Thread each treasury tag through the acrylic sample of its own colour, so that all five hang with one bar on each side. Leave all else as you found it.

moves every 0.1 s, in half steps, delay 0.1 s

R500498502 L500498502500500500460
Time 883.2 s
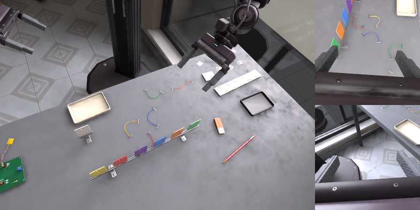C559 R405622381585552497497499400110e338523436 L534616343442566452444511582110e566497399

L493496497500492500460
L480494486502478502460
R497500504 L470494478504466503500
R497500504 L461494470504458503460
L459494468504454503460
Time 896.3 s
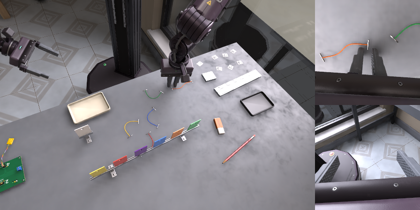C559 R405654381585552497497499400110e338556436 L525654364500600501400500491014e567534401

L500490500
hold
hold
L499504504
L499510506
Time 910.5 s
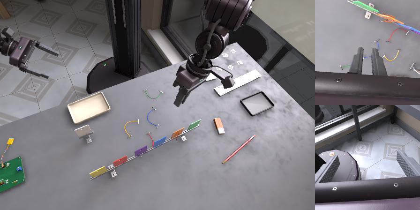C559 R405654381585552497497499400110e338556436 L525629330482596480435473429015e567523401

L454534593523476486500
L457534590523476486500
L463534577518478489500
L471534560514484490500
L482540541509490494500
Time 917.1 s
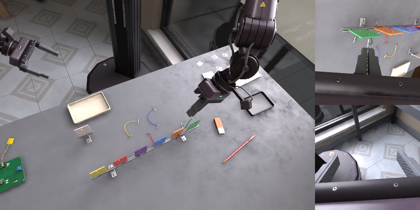C559 R405654381585552497497499400110e338555436 L536635321452583473427445461001e568527401

L505498493
L506496491
L506496491
L508496489
L506496489
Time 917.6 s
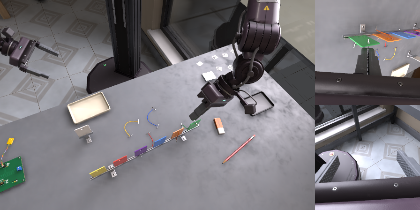C559 R405654381585552497497499400110e338555436 L538635317452583473427445461001e567531401

L503498494
hold
hold
hold
L500496502498500500513
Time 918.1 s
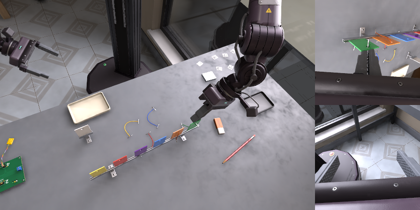C559 R405654381585552497497499400110e338555436 L538635316452583473427445461001e567533400

hold
hold
hold
hold
L501492506
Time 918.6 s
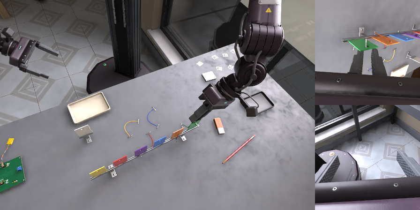C559 R405654381585552497497499400110e338555436 L538635316451583473427444461014e567533400

L496484511500500500512
L495470515
L501460516
L506460509
L508468500
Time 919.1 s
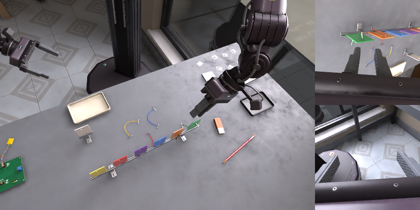C559 R405654381585552497497499400110e338555436 L539627318452583473427444461026e568524402

L512480488502500500500
L516488479
L515498474
L515504472
L508516481
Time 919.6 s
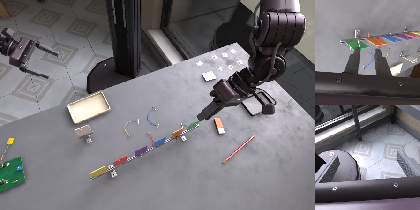C559 R405654381585552497497499400110e338555436 L543625312451583474427445460026e567530400

L498528491
L490534500
L487536506
L488532508
L488524508
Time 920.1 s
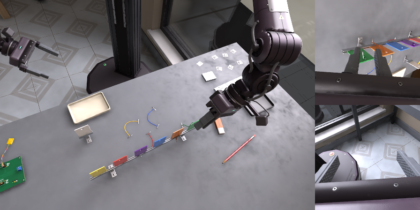C559 R405654381585552497497499400110e338555436 L541634310451583474427445460026e564543397

L493514507
hold
L499498504
hold
hold
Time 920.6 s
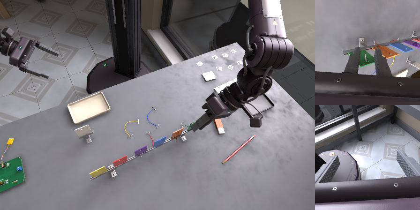C559 R405654381585552497497499400110e338555436 L540637310451583474427445460026e563545397

L499496504500500500474
hold
hold
hold
hold
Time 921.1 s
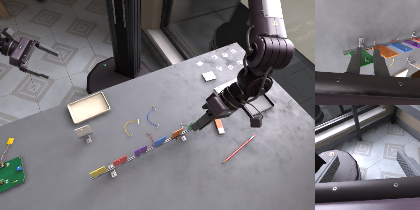C559 R405654381585552497497499400110e338555436 L540637310451583474427445460014e563545397

hold
hold
hold
L511498498491500496500
L522498492485500491500
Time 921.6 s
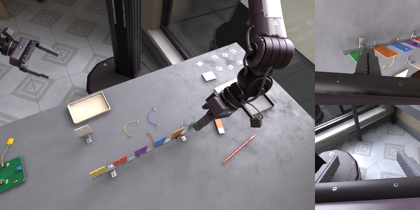C559 R405654381585552497497499400110e338555436 L541637310451583473427445461001e563545397

L533498496487500492500
L538496501491500496500
L539498507494500497500
L533500508496500497500
L519500506
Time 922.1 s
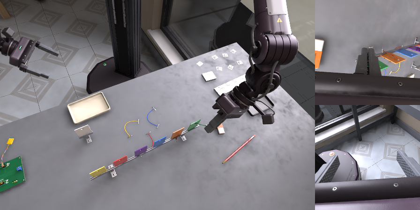C559 R405654381585552497497499400110e338555436 L551637309456583466423445466001e565542399

L505498505498500500500
hold
hold
hold
hold
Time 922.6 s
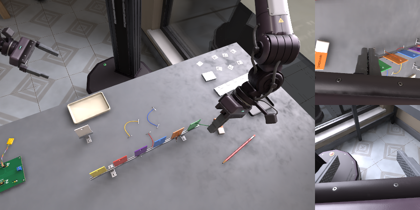C559 R405654381585552497497499400110e338555436 L552637309456583465423445467001e565541399

hold
L499496506
hold
hold
hold
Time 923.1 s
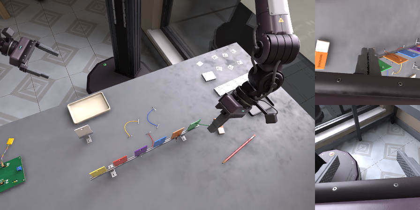C559 R405654381585552497497499400110e338555436 L552637309456583465423445467001e565541399

L499498506500500500519
hold
hold
hold
hold
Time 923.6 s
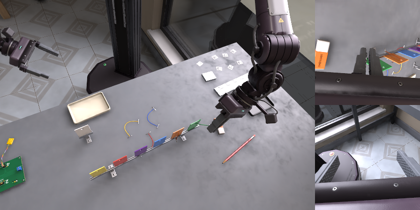C559 R405654381585552497497499400110e338555436 L552638309456583465423445467012e565541399

hold
hold
hold
L499478504
L499456504
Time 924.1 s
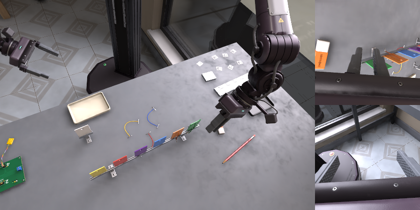C559 R405654381585552497497499400110e338555436 L552637309456583465423445467020e565541399

L496436509500500498500
L490428521503504494500
L481444537507512485500
L470472551512516478495
L450496548513518476500
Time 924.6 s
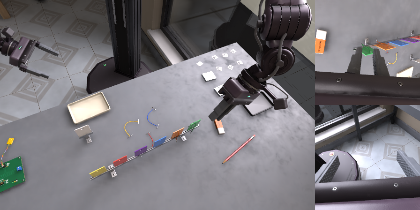C559 R405654381585552497497499400110e338555436 L550623314461588471417453469020e567522401

L432512536512518478500
L424522526512514482500
L423526520509512483500e500634498
L419528521510512481500e482652488
L409526520512516482500e459626468
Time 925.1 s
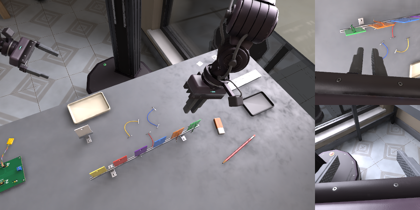C559 R405654381585552497497499400110e338556436 L531628321476596485406473477015e567533400

L403528517512516482500e446594453
R498500502 L404528513510514481500e441564444
L408528513510514481500e438540440
L414528512509512483500e434526437
L428530513507510485500e439516446
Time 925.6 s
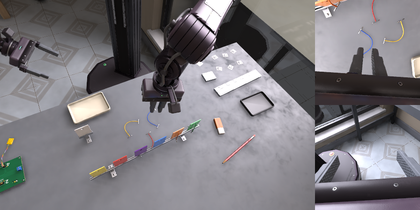C559 R405654381585552497497499400110e338556436 L505636324492600497401492490015e554555388

L445532510506508489500e447508456
R499498504 L464536508503506493500e459506468
L481542505e473506481
L491542504e481508490
L497536504500500500500
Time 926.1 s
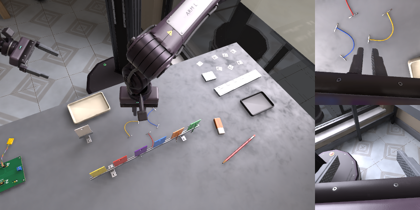C559 R405654381585552497497499400110e338555436 L494647326500600501400500495015e542558378

L501522504
L500506502
hold
L500498502
hold
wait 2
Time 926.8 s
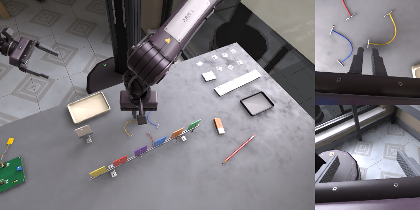C559 R405654381585552497497499400110e338555436 L494651326500600501400500495015e540559378

L500498500
hold
hold
L499504504500506500500
L499512506500510500500
L499512508
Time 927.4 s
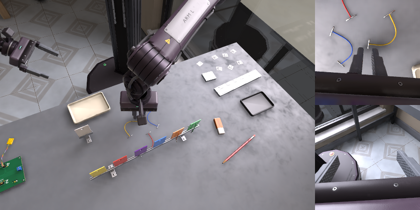C559 R405654381585552497497499400110e338555436 L494652326500600501400500497015e540559378

L501508506500502500500
L499504504
hold
hold
L500500502500500500495
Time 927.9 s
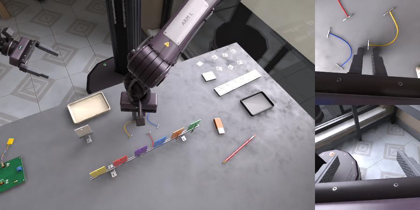C559 R405654381585552497497499400110e338555436 L494654326500600502400500500015e540560378

hold
hold
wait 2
L499500504500500500497
hold
L499500504500500500497
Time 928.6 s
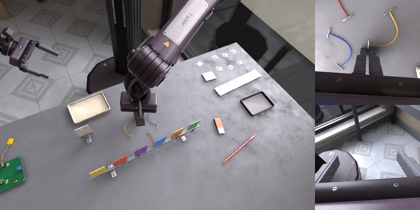C559 R405654381585552497497499400110e338555436 L494654326500600501400500500005e540560378

hold
hold
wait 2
L500480502500500502505
L498460500499498504500
L493436493497494507500
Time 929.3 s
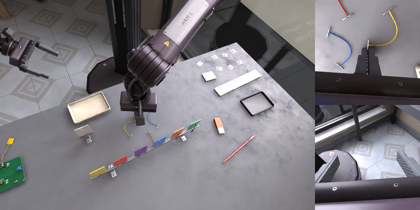C559 R405654381585552497497499400110e338555436 L494653326499600501400499500001e540560378

L486420487495488513500e521464498
L480412478494484519500e522462500
L473418469494482523500e516472501
L466436455493480525500
L458456443493480525500
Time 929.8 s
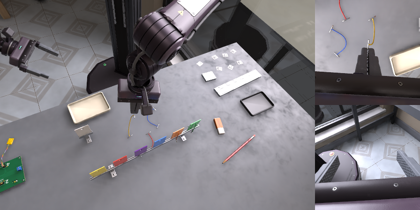C559 R405654381585552497497499400110e338555436 L490633321485599496402484488001e547551379

L449476436493480527500
L448490431491478527500
L447498427491478527500
L445500425491480527500
L447502427491480525500
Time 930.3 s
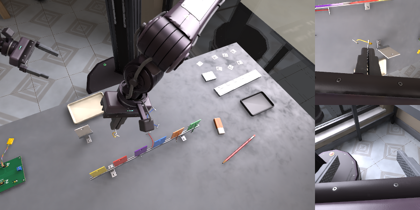C559 R405654381585552497497499400110e338555436 L476627302463591484413459471001e541554376

L452504432492480523500
L463514446492484519500
L476524463493490513500
L492532480
L501532492
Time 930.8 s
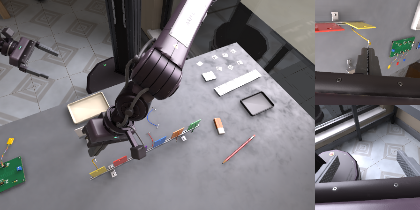C559 R405654381585552497497499400110e337555436 L465631284449581472429441462001e529560371

L502518498
hold
hold
hold
L499498504
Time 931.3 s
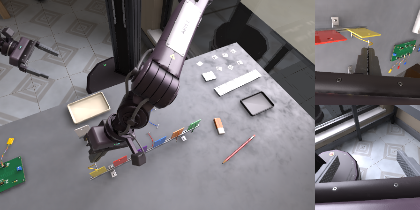C559 R405654381585552497497499400110e337555436 L465635283449581471429441462001e528561371

hold
L500498500
L503498494
L505498493
L505498493
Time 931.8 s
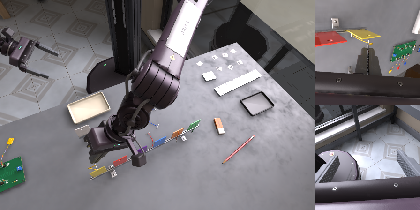C559 R405654381585552497497499400110e337555436 L465635282449581471429441462001e527560370

L506496491
L508496489
L508498489
L506496491
L505496497
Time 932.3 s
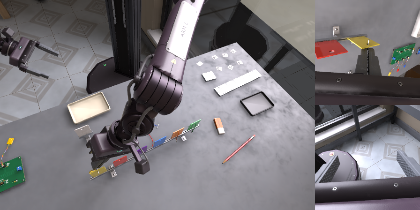C559 R405654381585552497497499400110e337555436 L467635279449581471428441462001e524559368

hold
L502498502500498500500
hold
hold
L500498502500500500513
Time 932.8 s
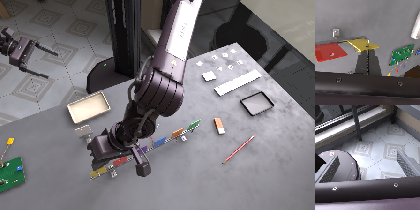C559 R405654381585552497497499400110e337555436 L468635278449581471429441462001e523559368

hold
hold
hold
hold
hold
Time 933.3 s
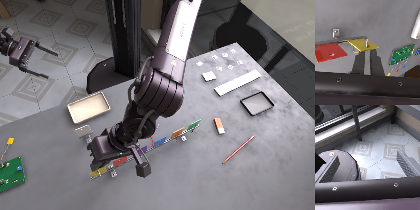C559 R405654381585552497497499400110e337555436 L468635278448581472429441462014e522559368

L501494506
L496486511
L495474515500500500512
L501462516
L508458512
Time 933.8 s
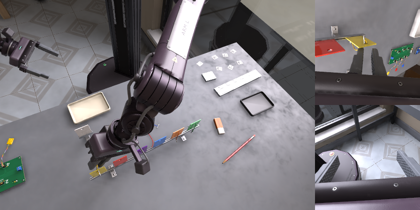C559 R405654381585552497497499400110e337555436 L467632279449581472429441461014e525558369

L510466502
L510476492
L514486482
L515494476500502500500
L513502474
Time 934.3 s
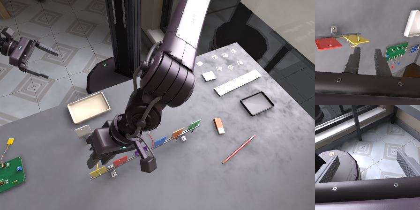C559 R405654381585552497497499400110e337555436 L470625277449581472429441461026e527555368

L508512477
L503524486500500500500
L495532495
L489534504
L488532508
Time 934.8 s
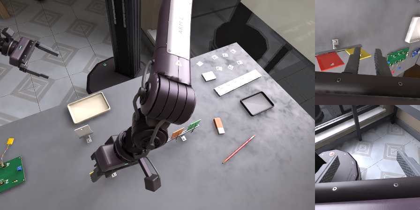C559 R405654381585552497497499400110e337555436 L472630271448581473429441462026e511551362

L490528510
L492516511
L496506511
hold
hold
